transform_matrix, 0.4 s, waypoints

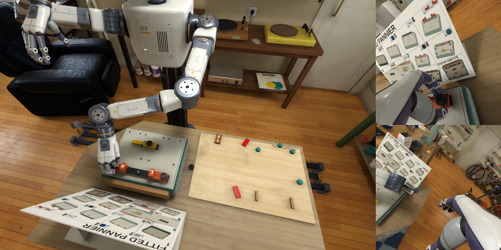R 408 -265 451, 0 0 -100, 100 0 0, 96, tips 15 -12 123, 21 106 124, 4 106 125, -13 107 122, -28 104 102. L 638 -62 109, 0 0 -100, -94 -33 0, 29, tips 15 -25 124, 23 -69 125, 6 -69 125, -10 -40 64, -21 -39 59. Base. Camera 889 315 772, -61 -13 -78, -21 98 -1
right matrix: 0.000 1.000 0.000 0.408 1.000 0.000 0.000 -0.265 0.000 0.000 -1.000 0.451; gripper: 0.096; thumb: 0.015 -0.012 0.123; index: 0.021 0.106 0.124; middle: 0.004 0.106 0.125; ring: -0.013 0.107 0.122; little: -0.028 0.104 0.102
left matrix: 0.331 -0.943 -0.002 0.638 -0.943 -0.331 -0.003 -0.062 0.003 0.003 -1.000 0.109; gripper: 0.029; thumb: 0.015 -0.025 0.124; index: 0.023 -0.069 0.125; middle: 0.006 -0.069 0.125; ring: -0.010 -0.040 0.064; little: -0.021 -0.039 0.059
base: 0.000 0.000 0.000

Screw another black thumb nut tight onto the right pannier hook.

right matrix: 0.000 1.000 0.000 0.408 1.000 0.000 0.000 -0.265 0.000 0.000 -1.000 0.450
left matrix: 0.344 -0.939 0.003 0.637 -0.939 -0.344 -0.002 -0.062 0.003 -0.002 -1.000 0.109; gripper: 0.022; thumb: 0.015 -0.029 0.124; index: 0.024 -0.065 0.125; middle: 0.006 -0.065 0.125; ring: -0.010 -0.040 0.066
